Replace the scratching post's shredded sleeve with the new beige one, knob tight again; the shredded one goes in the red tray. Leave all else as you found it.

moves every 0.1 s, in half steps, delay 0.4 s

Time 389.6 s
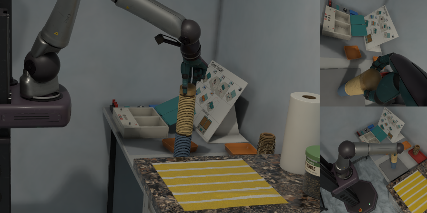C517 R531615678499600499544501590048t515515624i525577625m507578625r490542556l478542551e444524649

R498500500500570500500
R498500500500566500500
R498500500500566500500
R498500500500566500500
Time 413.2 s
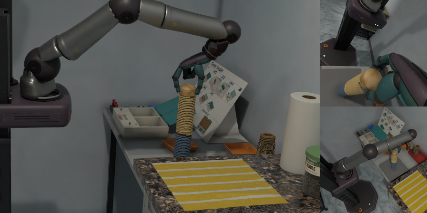C517 R532616678500600500406500533048t516515624i524578625m506578625r490540560l479540554e476548650

Rm500484496r500501499l500501499
R498498500500516500500
R498498500500556500500
R498498500500596500500r499501499
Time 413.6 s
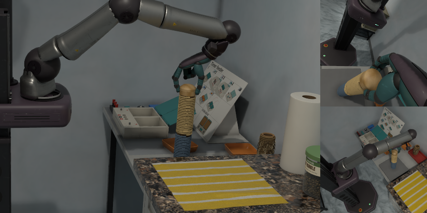C517 R531616678500600500406500533048t516515624i524578626m506578625r490541557l478541552e476548650

R496498501500618500500
R498498500500626500500
R498498500502628498500
R498498500502628498500
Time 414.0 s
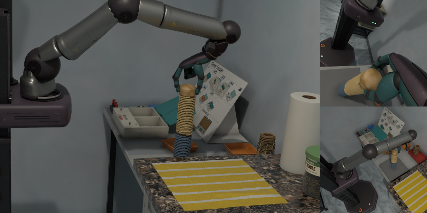C517 R531616678500600500410500544048t515515624i524578626m507578626r490542557l478542551e475547649

R498498502500628498500
R498498502500628500500
R498498502500628500500
R498498500500626498500
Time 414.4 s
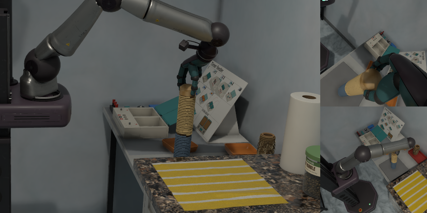C517 R531616678500600500464500593048t515515624i524577626m507578626r490542556l478542551e462537643

R498498500500622498500
R498498500498614498500t504531493i498487498r500501500
R498498500498598498500
R498498500498582498500
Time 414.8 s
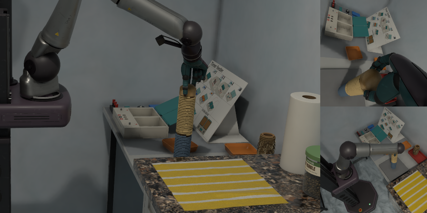C517 R531616679499600500550500587048t514514624i524576626m507577626r490542556l478542551e441522651

R498498500498570498500
R498498500500566500500
R498498500498564500500
R498498500498564500500
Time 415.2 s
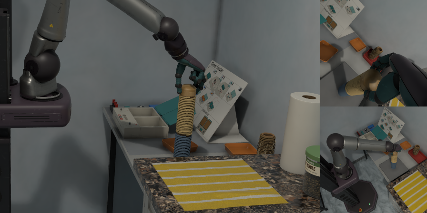C517 R531616679499600500593500536048t515514624i524577626m506577626r490543556l478542551e432517664

R498498502498564500500
R498498500498570500500
R498498500496584501500
R500498500496596503500
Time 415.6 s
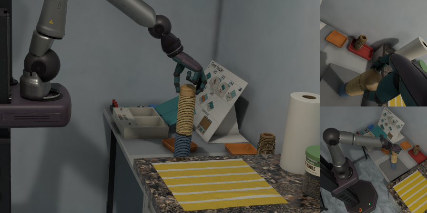C517 R531616679500600501600500501048t515515624i524577626m506577626r490543556l478542551e430516672

R500498500496608503500
R500498500496618503500
R500498500496624501500
R500498500496628503500
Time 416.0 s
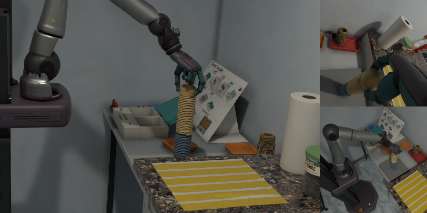C517 R531616679500600502587501451048t515515624i524577626m506578626r490543556l478542551e431518686

R498498500498628502500
R498498500498626502500
R498498500500618502500
R498498500500608502500
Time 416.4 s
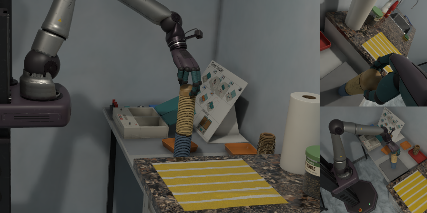C517 R532616678501600501533501406048t515515624i524577626m506578626r490543556l478542551e442525700

R498498500501594504500t507530493i498486497
R496498501500580502500
R496498501502568502500
R494498503502558502500
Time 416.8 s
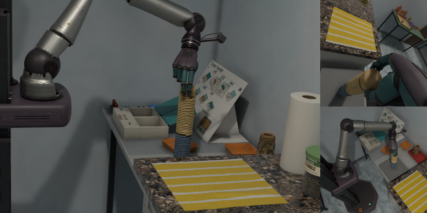C517 R532616678501600500459500409047t512515624i525577626m507578626r490543556l478542551e457537707

R496498503502546502500t510530493m498482495
R496498503502536500500
R495498505502522500500t513530493
hold
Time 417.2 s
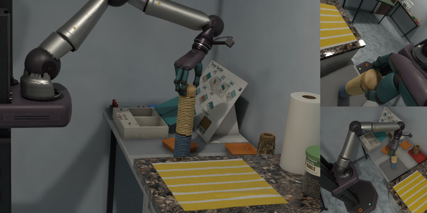C517 R532616678501600499425500434047t512516624i525576625m508579626r490543556l478542551e465543706

hold
Rt514530492i496488497
hold
Rt510524495i497488498m499485496
